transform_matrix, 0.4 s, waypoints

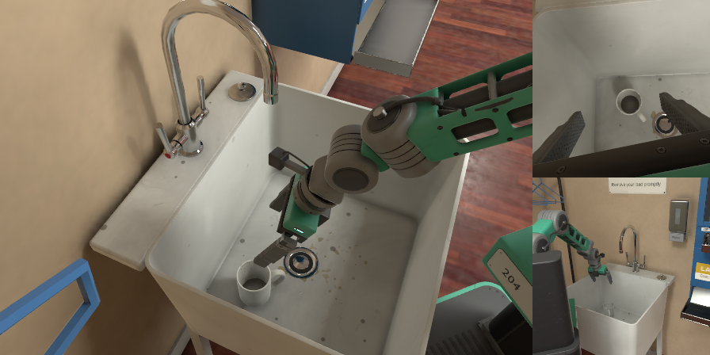R 494 -293 314, 38 -25 -89, -56 -83 0, 110. Camera 636 95 990, -21 -59 -78, -94 35 -1
matrix: 0.739 -0.559 0.376 0.494 -0.499 -0.829 -0.253 -0.293 0.453 0.000 -0.892 0.314; gripper: 0.110

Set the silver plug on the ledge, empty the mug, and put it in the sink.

done
